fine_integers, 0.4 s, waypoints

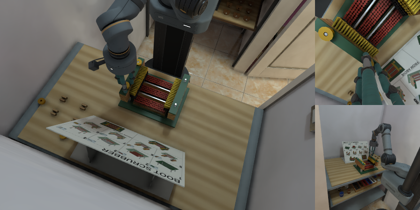R 553 -20 154, 0 0 -100, 12 99 0, 37. Base. Camera 887 208 838, -40 -11 -91, -37 93 5
55275,-1979,15438,-1886,-31328,57,3748,0,0,0

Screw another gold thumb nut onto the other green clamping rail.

55904,-3173,22092,230,-31717,-97,5853,1,-4,0
